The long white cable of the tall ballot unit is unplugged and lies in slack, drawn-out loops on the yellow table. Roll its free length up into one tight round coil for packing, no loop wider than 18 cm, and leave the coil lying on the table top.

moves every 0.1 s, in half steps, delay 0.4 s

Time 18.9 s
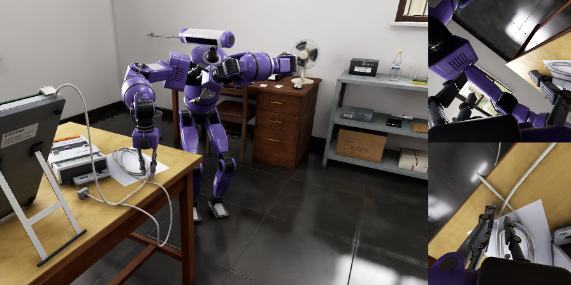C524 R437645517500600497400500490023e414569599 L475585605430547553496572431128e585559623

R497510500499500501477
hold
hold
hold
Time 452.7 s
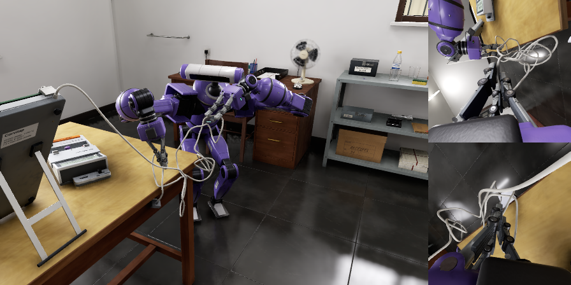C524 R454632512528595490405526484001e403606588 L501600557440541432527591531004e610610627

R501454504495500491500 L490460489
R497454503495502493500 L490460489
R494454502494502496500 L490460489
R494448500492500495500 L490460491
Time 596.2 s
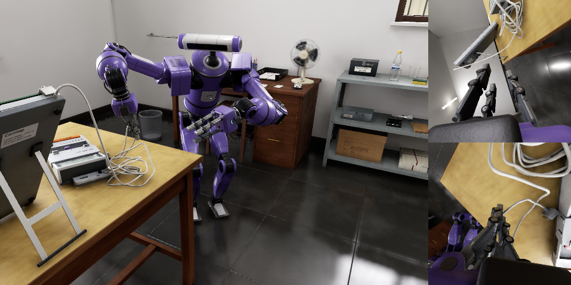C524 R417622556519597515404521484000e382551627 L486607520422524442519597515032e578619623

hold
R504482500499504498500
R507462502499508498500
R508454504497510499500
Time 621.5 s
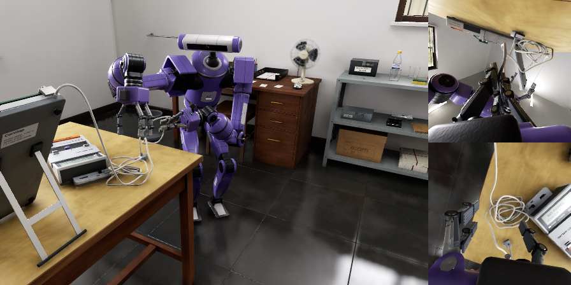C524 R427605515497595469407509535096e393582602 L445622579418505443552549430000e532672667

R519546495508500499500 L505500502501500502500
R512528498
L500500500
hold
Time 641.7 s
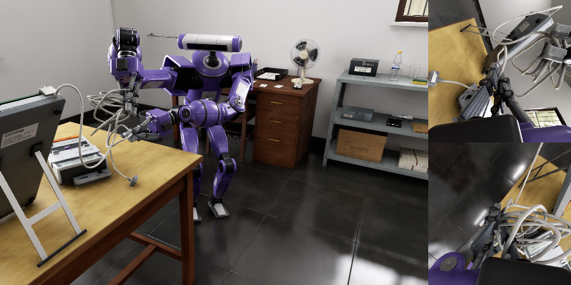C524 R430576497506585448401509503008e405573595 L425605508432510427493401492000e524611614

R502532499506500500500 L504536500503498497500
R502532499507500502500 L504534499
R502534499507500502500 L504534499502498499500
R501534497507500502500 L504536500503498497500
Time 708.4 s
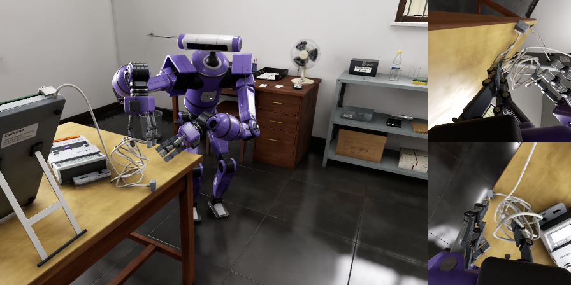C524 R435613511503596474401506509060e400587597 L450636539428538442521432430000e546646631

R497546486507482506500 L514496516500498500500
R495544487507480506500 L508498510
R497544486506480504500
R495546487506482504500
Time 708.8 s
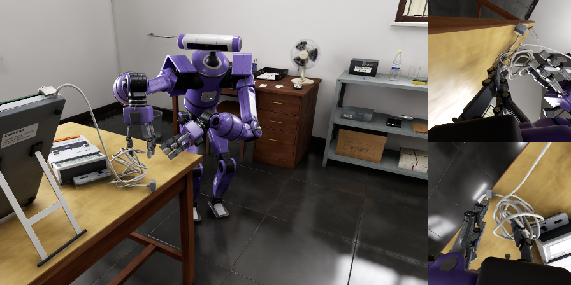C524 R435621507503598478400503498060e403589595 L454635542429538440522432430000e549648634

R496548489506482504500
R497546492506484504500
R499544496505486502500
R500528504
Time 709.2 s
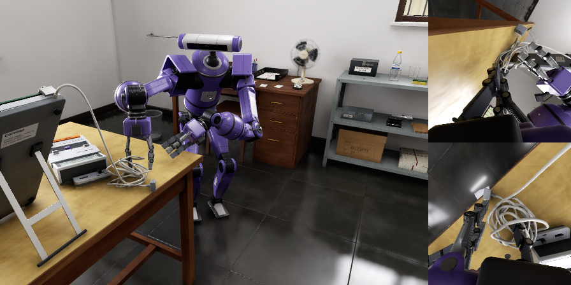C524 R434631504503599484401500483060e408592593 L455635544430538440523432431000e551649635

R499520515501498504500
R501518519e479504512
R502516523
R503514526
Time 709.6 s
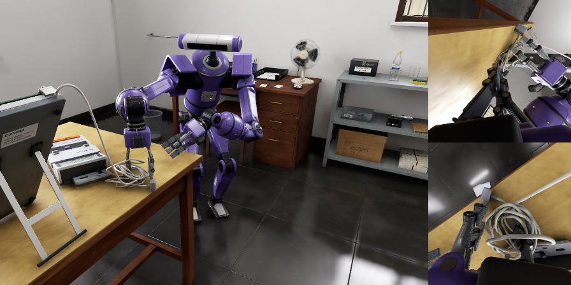C524 R434639503503599487404499472060e412594591 L455634544430538440523432431000e551649635

R503510526
R502504516 L500500500
hold
hold
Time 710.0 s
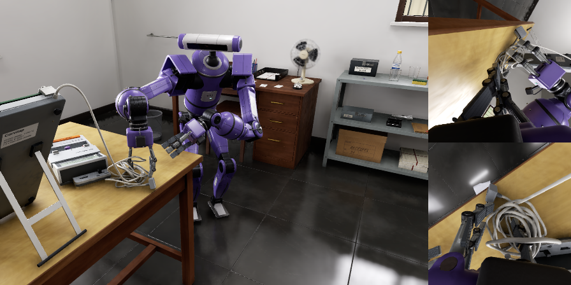C524 R435640507502599487404498471059e407595593 L455635544430538440522432430000e551649635

hold
hold
hold
hold
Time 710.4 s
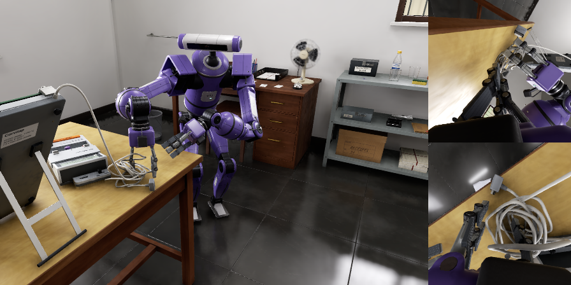C524 R435641510501599488404497471060e404596595 L455635544430538440522432431000e551649635

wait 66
R499480503497500499500
R500460506
R498450507497500499500
R498450507
R498452505496500500500
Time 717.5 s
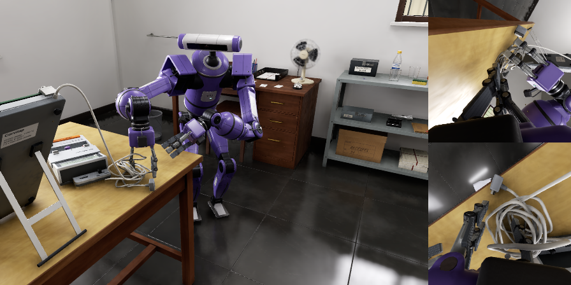C524 R435641510501599488404498471060e405596595 L455635544430538440522432430000e551649635

R498452505
R498450507496500500500
R500450506494500500500
R500450504491500499500
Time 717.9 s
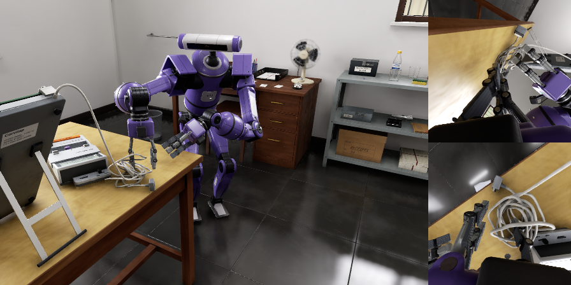C524 R435632512502599486404498471060e403592596 L455635544430538440522432431000e551649635

R498450505491500499500
R498450505491500499500
R500454504493500498500
R499472503496500500500
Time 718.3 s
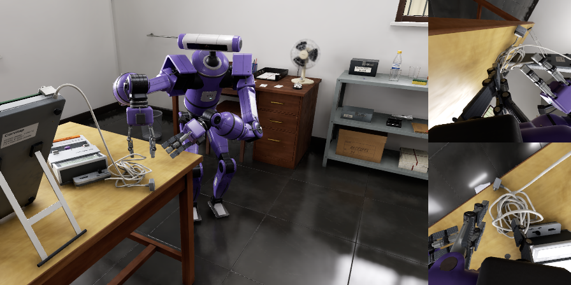C524 R434621513502598482404497471060e401589597 L455635544430538440522432430000e551649635

R500492500
hold
hold
hold
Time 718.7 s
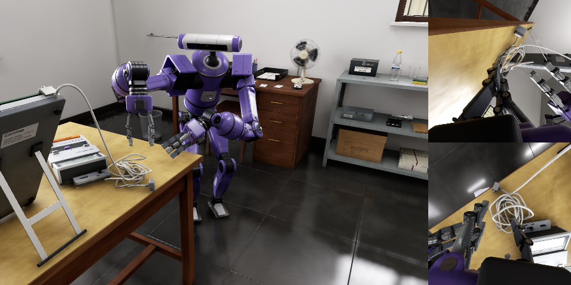C524 R434610514503597475404496472060e398585598 L455635544430538440522432430000e551649635

hold
R500500500
hold
hold
hold
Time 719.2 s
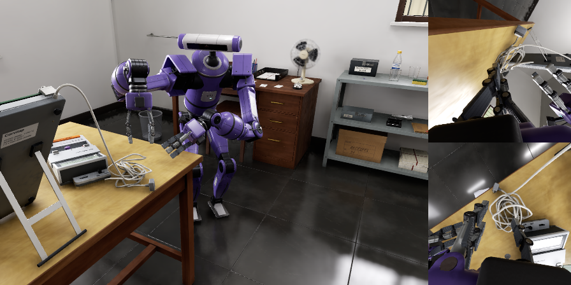C524 R434609514503597474404495472060e398585598 L455635544430538440522432430000e551649635

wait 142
R490494489496496512460 L513496512500498500500
R478486476490492525460 L526492525500496500500
R477484472488490530460 L534490528500494500500
R475486473488490532500 L532488529
R473488474488490532460 L531488527500496500500
R475488473488490532464e501488502 L531490527500496500500
R475488473488490530500 L529490528500496500500
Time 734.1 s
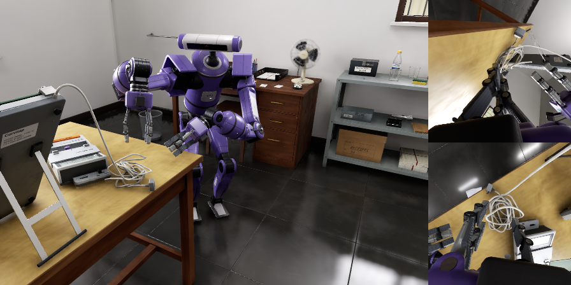C524 R431607511492595470407483469058e399583597 L459634548431538438524432431000e553651637

R475490473488490530500 L529488528500496500500e513514519
R475496473488490532500 L529490528500496500500
R475498473488490532500 L531490527500496500500
R475498473488490530500 L531490527500494500500
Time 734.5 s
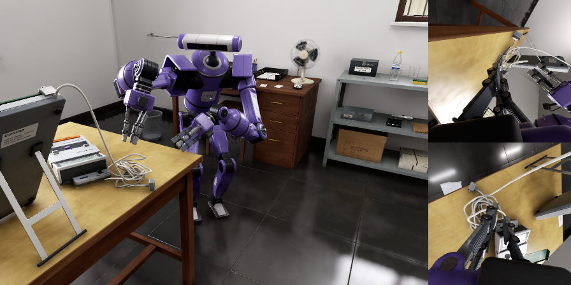C524 R426605505475589462415461464019e401581596 L465631553433538436526432432000e558654641

R475500473488490530500 L529490526
R475504473488490532500 L517494517
R477506472488490530500
R477510472488488530500
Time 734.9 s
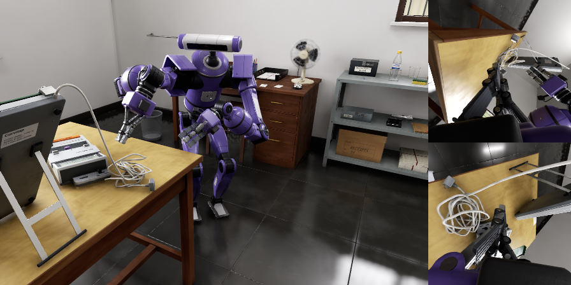C524 R420603498457576450432437463000e402581596 L472629560435538434529432433000e562657645

R475512473488490530500
R476516475489490528500
R482526479492492524500
R486540484494494517500
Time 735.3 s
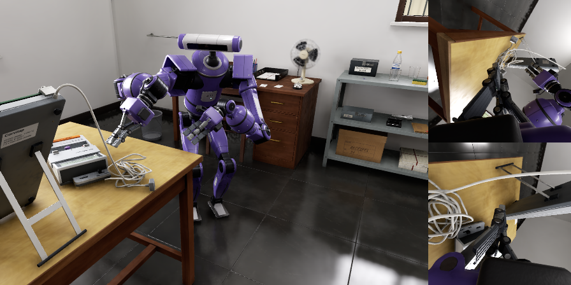C524 R415604493447562442448422464000e400583597 L476628563436538433530432433000e564658648

R490552489495496510500
R493558492496498506500
R495558493e502518499
R496558495
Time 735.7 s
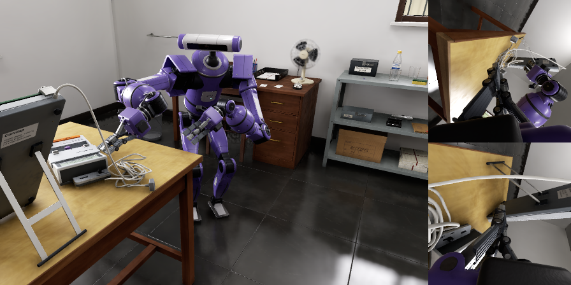C524 R410609487440544433470410468000e399586598 L475628563436538433530432433000e564657648

R497554497
R497554497
R497552497498500501500
R497548497
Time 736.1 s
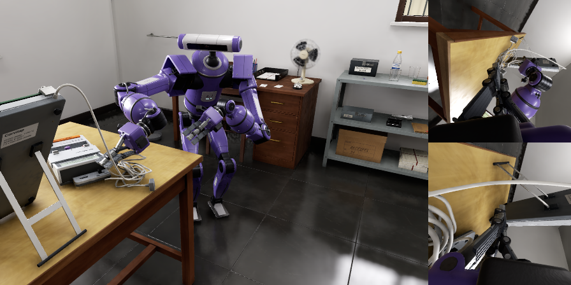C524 R409621485439540431474408470000e399591598 L475628563436538433530432433000e564658648

R497542497
R497536497
R499534496
R499522498
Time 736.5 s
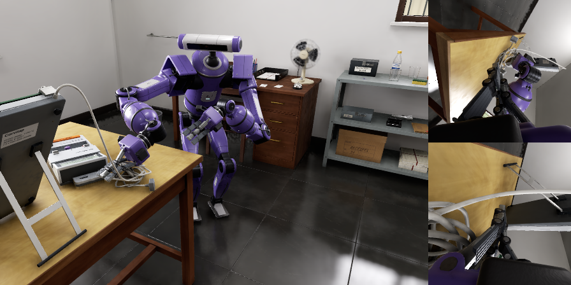C524 R408633485439539431474408471000e400596598 L475628563436538433530432433000e564658647

hold
hold
hold
hold
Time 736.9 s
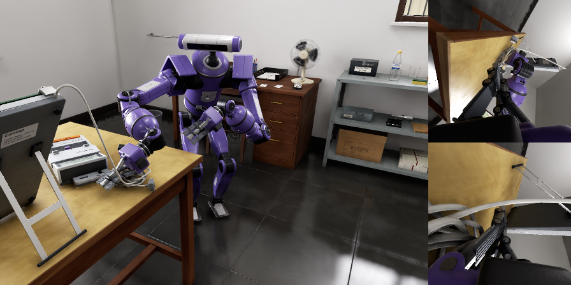C524 R407640484439539431474408471000e402600597 L475628563436538433530432433000e564658647

hold
hold
hold
hold
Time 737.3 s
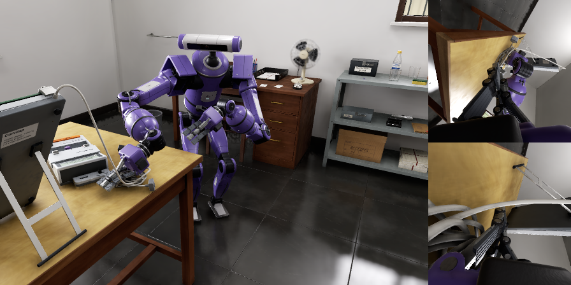C524 R407641484439539431474408471000e402600597 L475628563436538433530432433000e564658647

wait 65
R500506500499500503500
R500512500497500503500
R500516500497500503500
R500514500497500503500
R501510502
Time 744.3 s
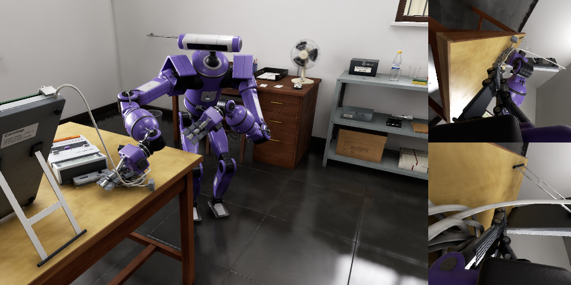C524 R407641484439540431474408471000e402600597 L475628563436538433530432433000e564658647

hold
hold
hold
hold
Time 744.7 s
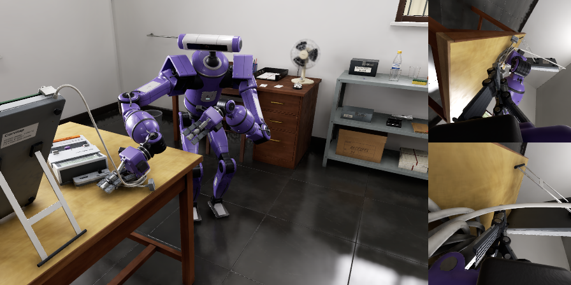C524 R407643484439538431475407472000e402602597 L475628563436538433530432433000e564658647

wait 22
R500500500
R501486502
R501470504e494478500
R502458506500500500500e492474501
R503452503e491476503
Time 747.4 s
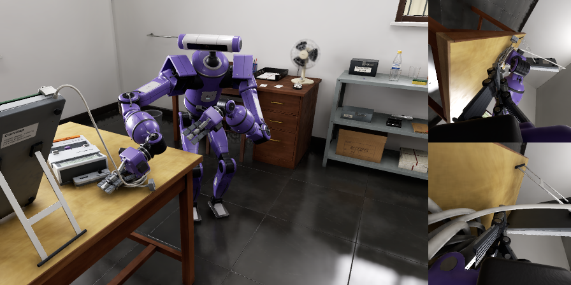C524 R407643484439538431475407472000e402602597 L475628563436538433530431433000e564658647

R503448503504500499500
R504444505503500497500
R505438507503500497500
R505438509505500496500
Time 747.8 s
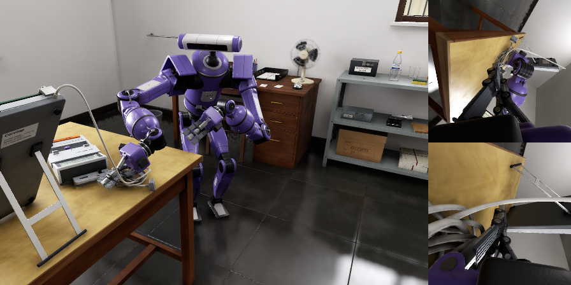C524 R408637484439538431475407472000e401598597 L475627563436538433530431433000e564657648

R507436506507500495500
R507436506505500496500
R507436506504500494500
R505442507504500494500
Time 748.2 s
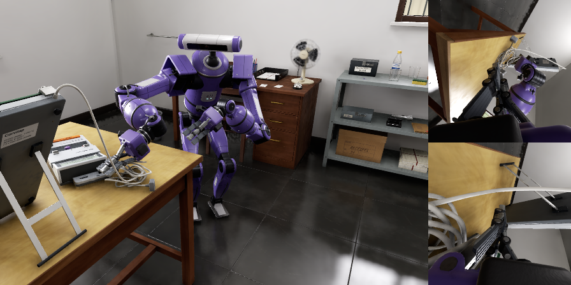C524 R409625486439540431473409470000e399593598 L475628563436538433530431433000e564658648

R503464503
hold
hold
hold
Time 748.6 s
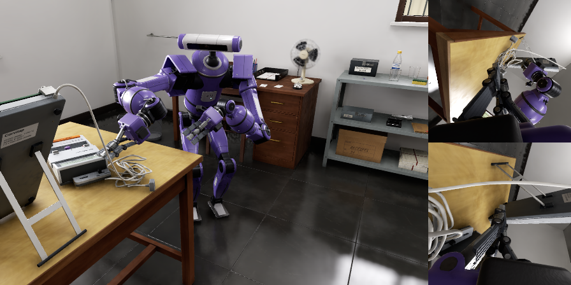C524 R410611487441545433470411466000e399587598 L475628563436538433530431433000e564658648

hold
hold
R500500500
hold
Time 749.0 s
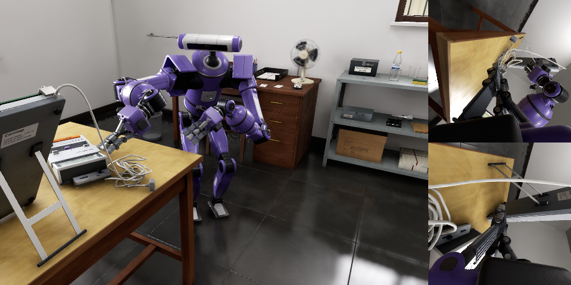C524 R411607488442547434469412465000e399585598 L475628563436538433530432433000e564658648

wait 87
R503498508498510488540
R506496515495518476540
R508494516492520471540e505492496
R508496516492520471540
R506496517493522470540
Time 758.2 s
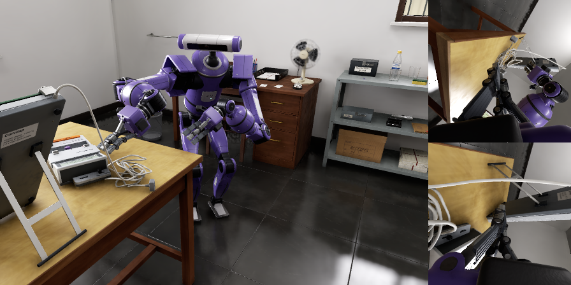C524 R411607488442547434468412465000e399585598 L475628563436538433530432433000e564658648

R506496517493522470540
R508494516492520471528
R508496516492520473500
R506496517494522472500
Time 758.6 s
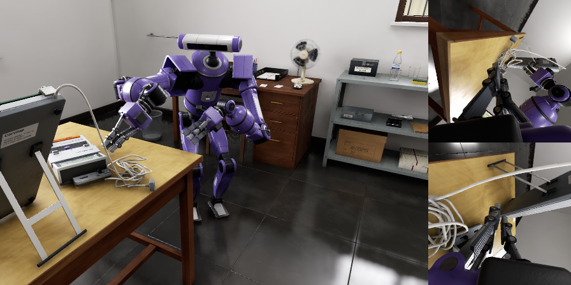C524 R412606492443556440445420477018e400584597 L475628563436538433530432433000e564658648

R507496514493520470500
R507496514492520471500
R508494516492520473500
R508496516494520472500
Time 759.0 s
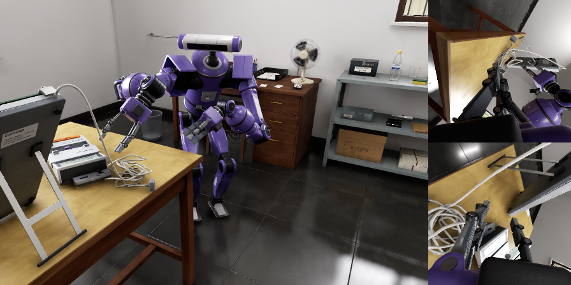C524 R414605495447564445428431490056e400584597 L475628563436538433530431433000e564658647

R508496516493522470500
R506496515492522471500
R506494517492520473500
R508494516494520472500
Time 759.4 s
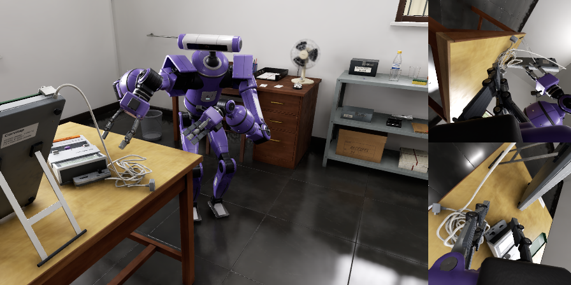C524 R416603499455573449413451507056e400585597 L475628563436538433530432433000e564658647

R507496514493520470500e488496509
R507496514492520471500
R506494517492520471500
R507496514494522472500
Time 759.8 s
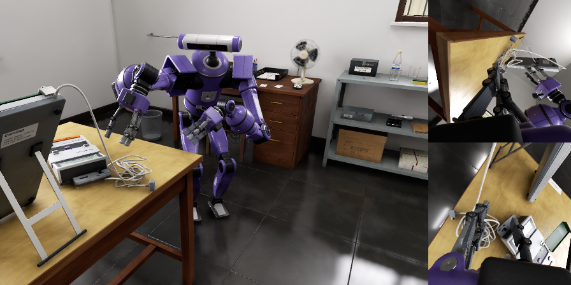C524 R417602502463579451407472524056e398585598 L475628563436538433530432433000e564658647

R506498511495524474500
R503502508494526477500
R500504504494528479500
R499506503495530481500
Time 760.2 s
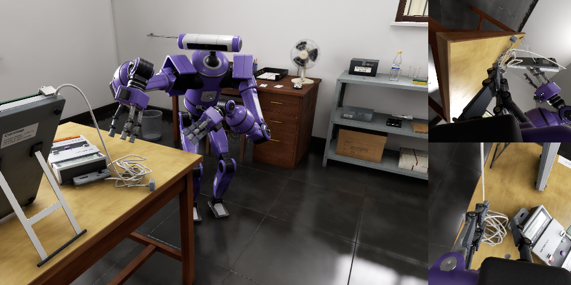C524 R419601506474584452408494540056e395585601 L475628563436538433530431433000e564657648

R500508500498530482500
R497510499498532482500
R497510499496532482500
R498508501496532484500
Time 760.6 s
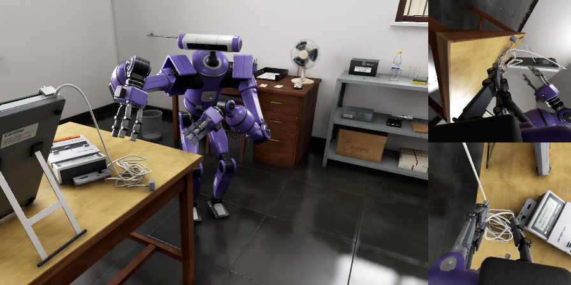C524 R419602507479586453419512558056e394587601 L475628563436538433530432433000e564657648

R498508501496532484500
R497508499496532482500
R496510500496532482500e502506499
R498508501496530482500e500502500
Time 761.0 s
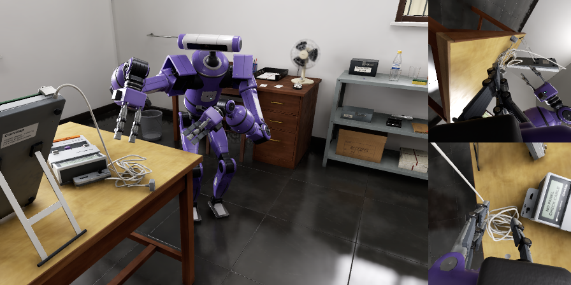C524 R419604507480587456438524575056e395589600 L475628563436538433530432433000e564657648

R498508501496530482500
R497508499496532482500
R497508499498532482500
R498508501498532482500
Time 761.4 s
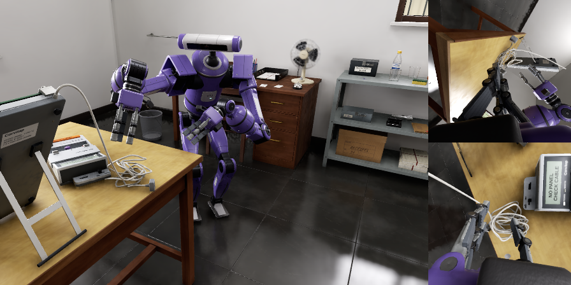C524 R418606507481589458462533586056e397590600 L475628563436538433530431433000e564657648

R498508501496532482500
R497508499496532482500
R497510499496532482500
R497510499496530484500
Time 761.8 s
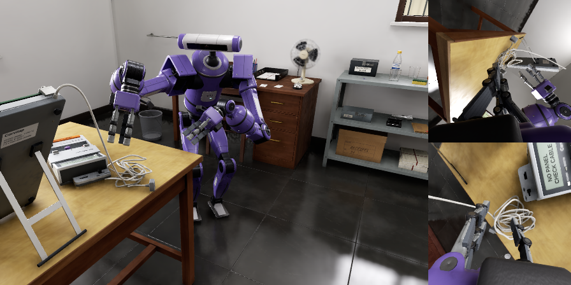C524 R418607507483590460489538592056e397592599 L475628563436538433530432433000e564657648

R498508501496528484500
R500504500498518490500
hold
hold
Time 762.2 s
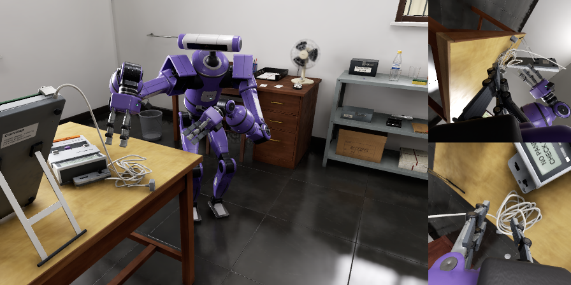C524 R417609507486591461517541590056e398595599 L475628563436538433530432433000e564657648

hold
hold
hold
hold
